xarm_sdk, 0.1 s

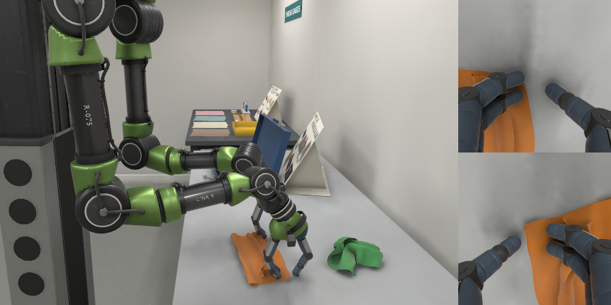R 491 -96 837, 0 0 -100, -100 -5 0, 27, tips 0 -24 145, 12 21 146, -12 20 146. L 471 118 837, 0 0 -100, 99 10 0, 23, tips 0 20 145, 12 -19 146, -12 -20 146. Base. Camera 355 -984 1351, -1 97 -24, 100 1 1
right.set_servo_cartesian([491.1, -96.4, 837.1, -180.0, 0.0, -87.1])
right.set_gripper_position(184)
right.move_thumb(0.0, -23.7, 145.4)
right.move_index(11.5, 21.4, 146.3)
right.move_middle(-11.5, 19.8, 146.4)
left.set_servo_cartesian([471.4, 118.0, 836.9, 179.8, -0.2, 95.9])
left.set_gripper_position(153)
left.move_thumb(0.0, 20.5, 144.8)
left.move_index(11.5, -19.1, 146.2)
left.move_middle(-11.5, -19.6, 145.9)
base.move(0.0, 0.0, 0.0)

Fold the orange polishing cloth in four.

right.set_servo_cartesian([490.7, -96.2, 837.1, -180.0, 0.0, -87.1])
right.set_gripper_position(283)
right.move_thumb(0.0, -29.7, 144.8)
right.move_index(11.5, 31.4, 146.3)
right.move_middle(-11.5, 28.0, 146.0)
left.set_servo_cartesian([471.2, 118.1, 837.3, 179.8, -0.2, 95.9])
left.set_gripper_position(262)
left.move_thumb(0.0, 28.7, 145.5)
left.move_index(11.5, -27.0, 147.0)
left.move_middle(-11.5, -28.1, 146.4)
base.move(0.0, 0.1, 0.0)
